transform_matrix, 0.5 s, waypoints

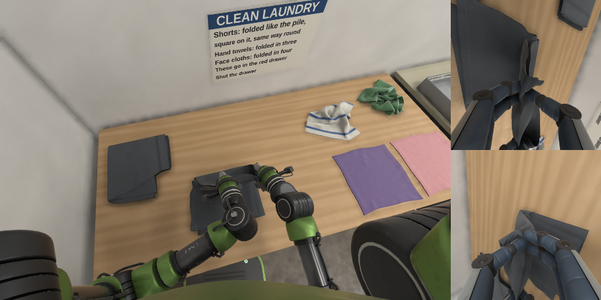R 397 -156 972, 47 8 -88, -79 -40 -46, 0, tips 0 -8 143, 12 6 144, -12 7 144. L 374 -25 971, 48 8 -88, 86 18 48, 0, tips 0 7 140, 12 -10 145, -12 -11 145. Base. Head -5 60. Camera 97 -6 1705, 50 -4 -87, -9 -100 0
right matrix: 0.391 -0.790 0.473 0.397 -0.912 -0.403 0.081 -0.156 0.127 -0.463 -0.877 0.972; gripper: 0.000; thumb: 0.000 -0.008 0.143; index: 0.012 0.006 0.144; middle: -0.012 0.007 0.144
left matrix: -0.199 0.857 0.475 0.374 0.980 0.184 0.077 -0.025 -0.021 0.481 -0.877 0.971; gripper: 0.000; thumb: 0.000 0.007 0.140; index: 0.012 -0.010 0.145; middle: -0.012 -0.011 0.145
base: 0.000 0.000 0.000
head: -0.086 1.047

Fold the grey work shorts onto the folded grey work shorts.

right matrix: 0.390 -0.786 0.479 0.329 -0.912 -0.403 0.081 -0.168 0.130 -0.469 -0.874 0.933; thumb: 0.000 0.010 0.133; index: 0.012 -0.006 0.139; middle: -0.012 -0.006 0.138
left matrix: -0.198 0.854 0.482 0.306 0.980 0.180 0.084 -0.036 -0.015 0.489 -0.872 0.933; thumb: 0.000 -0.006 0.134; index: 0.012 0.004 0.138; middle: -0.012 0.004 0.138
head: -0.084 1.047
